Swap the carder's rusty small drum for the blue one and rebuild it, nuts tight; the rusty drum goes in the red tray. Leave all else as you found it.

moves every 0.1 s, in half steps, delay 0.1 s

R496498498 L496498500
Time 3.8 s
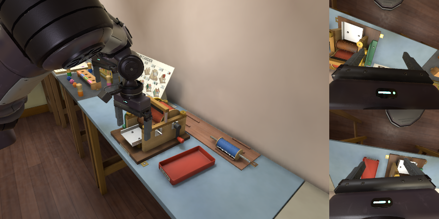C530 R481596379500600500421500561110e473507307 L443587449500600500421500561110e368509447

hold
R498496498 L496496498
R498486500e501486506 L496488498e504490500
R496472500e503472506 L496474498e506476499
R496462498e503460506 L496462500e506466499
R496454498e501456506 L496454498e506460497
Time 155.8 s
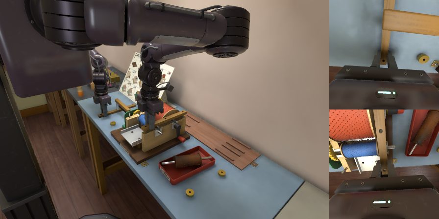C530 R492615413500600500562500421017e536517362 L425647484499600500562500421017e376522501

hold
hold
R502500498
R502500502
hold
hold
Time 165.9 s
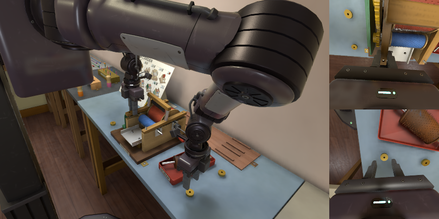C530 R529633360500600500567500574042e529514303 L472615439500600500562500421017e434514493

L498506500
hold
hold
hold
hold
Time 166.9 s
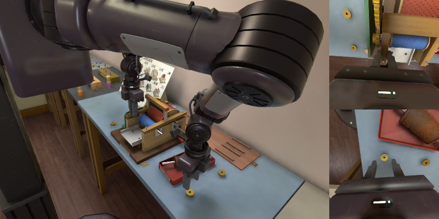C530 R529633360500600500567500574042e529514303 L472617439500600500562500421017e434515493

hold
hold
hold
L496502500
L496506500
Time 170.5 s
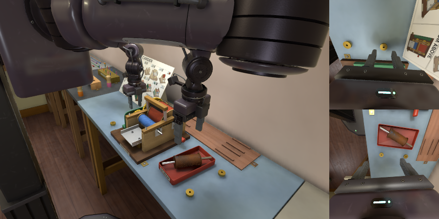C530 R524593375500600500572499570089e530505304 L468632482500600500579500561042e408523502

R458496600500506502500e536462633
R459498598500506500500
R459498598500506500500e511478626
R460500600e499476623
R462498599502504500500e490486616
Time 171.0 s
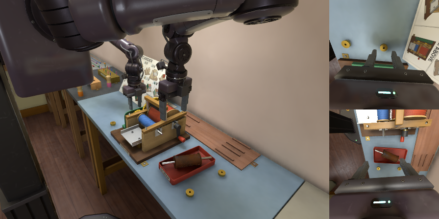C530 R513592402500600499576500565089e538495339 L468633482500600500578500562042e408523502

R461498597502504500500e483498607
R463498593502504500500
R468500582500504500500
R475498559
R484498534
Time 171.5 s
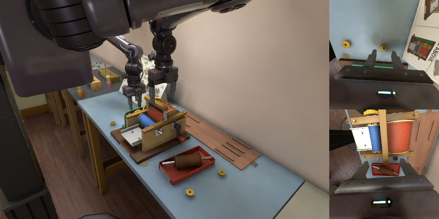C530 R503592429500600499578500562089e533494368 L468633482500600500578500562042e408523502

R493498511
hold
R502500496
hold
hold
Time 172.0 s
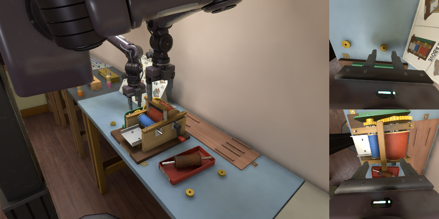C530 R501592434500600499578500562089e531495373 L468633482500600500578500562042e408523502

hold
R500498496 L500498498
R501498494 L502498496
hold
hold
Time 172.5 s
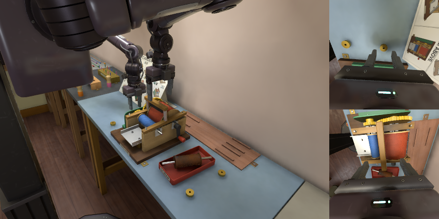C530 R501592434500600499578500562089e531495373 L468633482500600500578500562042e408523502

R500500496
hold
R500504496
R500514496
R500524496
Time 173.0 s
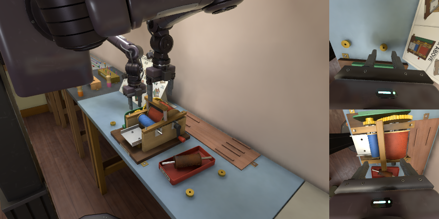C530 R501593433500600499578500562089e531495372 L468633482500600500578500562042e408523502

R500532498
R500532498
R500524496
R500512496
R498504496
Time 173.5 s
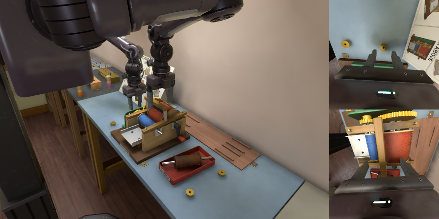C530 R501600433500600499578500562089e531499374 L468633482500600500578500562042e408523502

hold
R500498496502500500460
R500498496500500500460
R500500498500500500460
hold
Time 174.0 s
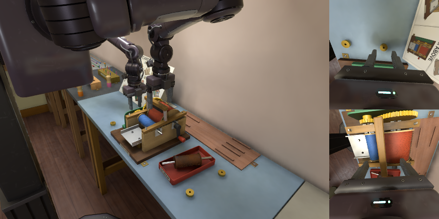C530 R501601433500600500578500562089e532500374 L468633482500600500578500562042e408523502

hold
R500498496500500500460
R500498496500500500460
R500498496500500500465
hold
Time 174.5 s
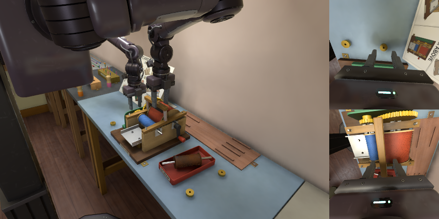C530 R501601433500600500578500562049e532500374 L468633482500600500578500562042e408523502

hold
hold
hold
hold
R500498498500500500496
hold
